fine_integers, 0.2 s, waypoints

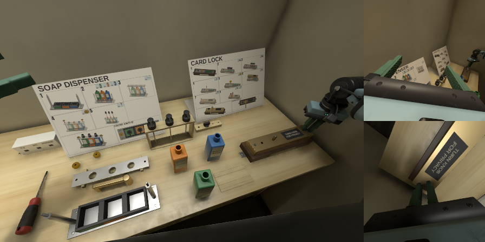R 496 -597 75, 0 0 -100, 52 85 0, 13. L 474 283 421, 76 -65 -7, -65 -75 -14, 110. Base. Head -7 48. Camera 183 -10 551, 66 -8 -74, -13 -99 0
49630,-59664,7452,-8533,-30199,-44,1306,47433,28349,42098,18739,-8407,18406,11000,0,0,0,-1255,8396

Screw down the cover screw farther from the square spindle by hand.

49630,-59664,7452,-7474,-30478,-42,1006,47427,28355,42108,18740,-8404,18405,11000,-19,-2,2,-1262,8395
